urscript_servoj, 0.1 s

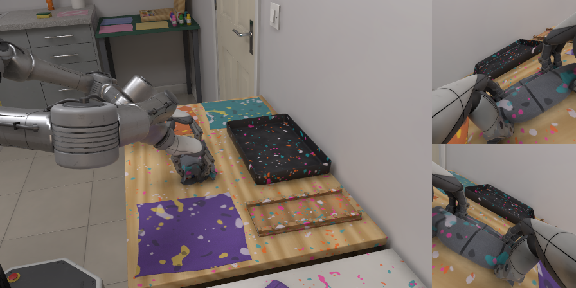R joints 82 52 -87 105 -133 57 -89, 635 -90 820, 6 16 -99, 100 0 6, 42, tips 14 22 134, 25 78 135, 7 82 135, -11 75 131. L joints 48 37 -58 116 23 -84 80, 635 60 819, 6 -15 -99, -100 1 -6, 51, tips 13 -18 134, 25 -83 135, 7 -86 135, -11 -85 131. Torso joints 631. Base. Camera 524 -1008 1427, 17 85 -49, 97 -22 -4
servoj([1.4280, 0.9032, -1.5219, 1.8358, -2.3248, 0.9972, -1.5569]) # right
rq_move(151) # right
set_thumb([0.014, 0.022, 0.134]) # right
set_index([0.025, 0.078, 0.135]) # right
set_middle([0.007, 0.082, 0.135]) # right
set_ring([-0.011, 0.075, 0.131]) # right
servoj([0.8312, 0.6414, -1.0206, 2.0316, 0.3983, -1.4583, 1.3886]) # left
rq_move(130) # left
set_thumb([0.013, -0.018, 0.134]) # left
set_index([0.025, -0.083, 0.135]) # left
set_middle([0.007, -0.086, 0.135]) # left
set_ring([-0.011, -0.085, 0.131]) # left
set_torso([0.631])
set_base([0.000, 0.000, 0.0000])

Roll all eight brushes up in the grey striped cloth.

servoj([1.4337, 0.9061, -1.5204, 1.8378, -2.3134, 0.9999, -1.5618]) # right
rq_move(194) # right
set_thumb([0.015, 0.033, 0.132]) # right
set_index([0.024, 0.071, 0.134]) # right
set_middle([0.006, 0.077, 0.135]) # right
set_ring([-0.011, 0.074, 0.131]) # right
servoj([0.8344, 0.6419, -1.0158, 2.0357, 0.4084, -1.4664, 1.3888]) # left
rq_move(159) # left
set_thumb([0.014, -0.027, 0.133]) # left
set_index([0.025, -0.081, 0.135]) # left
set_middle([0.007, -0.083, 0.135]) # left
set_ring([-0.011, -0.084, 0.131]) # left
set_base([0.000, 0.000, 0.0003])
